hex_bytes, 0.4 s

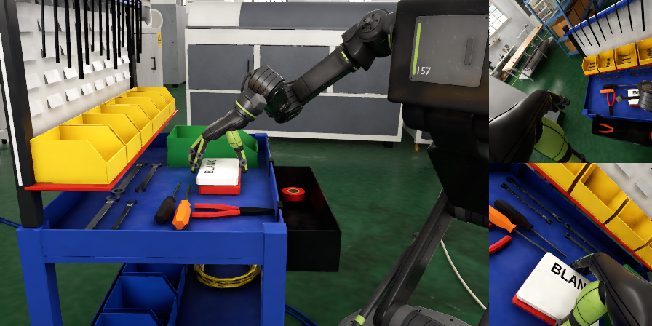R -56 307 974, -1 100 -1, -100 -1 0, 96, tips 15 -12 123, 21 106 124, 4 106 125, -13 107 122, -28 104 102. L 199 -121 859, 0 100 0, 80 0 60, 96, tips 15 12 123, 21 -106 124, 4 -106 125, -13 -107 122, -28 -104 102. Camera 1130, 0 29 96, 100 -1 0

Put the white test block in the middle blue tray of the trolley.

80080080080080080023C7FF88E81A8017698107FF7628018007677FF80678C844800800800800800800000800800800800800800800800800800800800800800800
